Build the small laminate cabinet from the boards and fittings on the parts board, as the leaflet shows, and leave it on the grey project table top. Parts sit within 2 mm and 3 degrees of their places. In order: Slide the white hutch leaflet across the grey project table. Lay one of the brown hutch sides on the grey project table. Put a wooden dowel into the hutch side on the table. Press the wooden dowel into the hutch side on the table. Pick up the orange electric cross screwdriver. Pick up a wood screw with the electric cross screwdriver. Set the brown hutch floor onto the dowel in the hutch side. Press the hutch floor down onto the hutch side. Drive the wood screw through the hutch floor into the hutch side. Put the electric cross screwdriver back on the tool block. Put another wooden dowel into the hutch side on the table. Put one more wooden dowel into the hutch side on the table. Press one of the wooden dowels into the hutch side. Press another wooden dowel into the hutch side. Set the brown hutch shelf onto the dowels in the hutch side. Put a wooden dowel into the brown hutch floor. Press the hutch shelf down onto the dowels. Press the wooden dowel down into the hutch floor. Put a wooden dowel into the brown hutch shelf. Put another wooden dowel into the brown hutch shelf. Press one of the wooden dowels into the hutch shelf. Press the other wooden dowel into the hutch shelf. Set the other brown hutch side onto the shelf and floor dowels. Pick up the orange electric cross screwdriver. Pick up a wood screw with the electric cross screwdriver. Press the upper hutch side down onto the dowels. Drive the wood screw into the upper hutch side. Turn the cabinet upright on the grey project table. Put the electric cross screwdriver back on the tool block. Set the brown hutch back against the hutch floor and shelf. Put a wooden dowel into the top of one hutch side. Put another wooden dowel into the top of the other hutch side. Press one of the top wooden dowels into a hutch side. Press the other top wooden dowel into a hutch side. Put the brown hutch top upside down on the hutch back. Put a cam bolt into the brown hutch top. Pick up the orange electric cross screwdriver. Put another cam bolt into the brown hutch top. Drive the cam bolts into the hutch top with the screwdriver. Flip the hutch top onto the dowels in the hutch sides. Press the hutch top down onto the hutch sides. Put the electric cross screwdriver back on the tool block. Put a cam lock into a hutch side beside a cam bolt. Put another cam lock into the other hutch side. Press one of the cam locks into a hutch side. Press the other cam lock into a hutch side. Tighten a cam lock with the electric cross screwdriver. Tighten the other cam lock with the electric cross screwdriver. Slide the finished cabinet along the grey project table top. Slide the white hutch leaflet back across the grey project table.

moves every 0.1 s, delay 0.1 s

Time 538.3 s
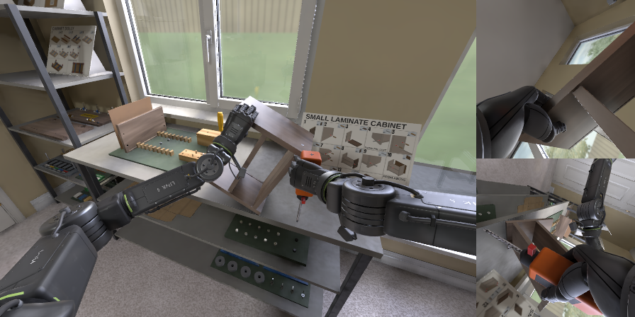C532 R545575352538534586408505539029t513516606i521566609m504548600r490547598l472571593e607540261 L515551388537499593458589517009t513472604i518451605m505450605r489453602l477450592e422584316 E523532

L561501474508500520500e531487517
L560504474508501520500m504518490r501505498l501506499e532486516
L560509474508501519500e534485515
L559512474507501519500
